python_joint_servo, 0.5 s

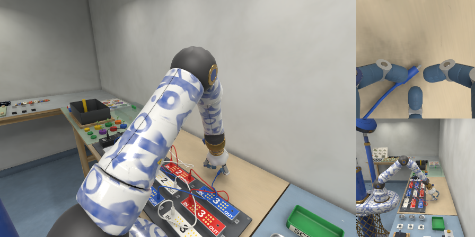R joints -9 43 7 103 -26 8 83, 626 150 30, 45 13 -88, 65 -73 22, 22, tips 0 -19 133, 16 9 133, -16 9 133. Torso joints 573. Base. Camera 44 -210 538, 62 69 -37, 75 -66 1
arm.servo_j([-0.155, 0.745, 0.127, 1.795, -0.446, 0.134, 1.448])
arm.gripper.move(0.022)
arm.move_thumb(0.000, -0.019, 0.133)
arm.move_index(0.016, 0.009, 0.133)
arm.move_middle(-0.016, 0.009, 0.133)
torso.move(0.573)
base.move(0.000, 0.000, 0.000)

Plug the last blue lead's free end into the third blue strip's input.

arm.servo_j([-0.167, 0.764, 0.107, 1.802, -0.446, 0.104, 1.451])
arm.move_thumb(0.000, -0.019, 0.132)
arm.move_index(0.017, 0.009, 0.133)
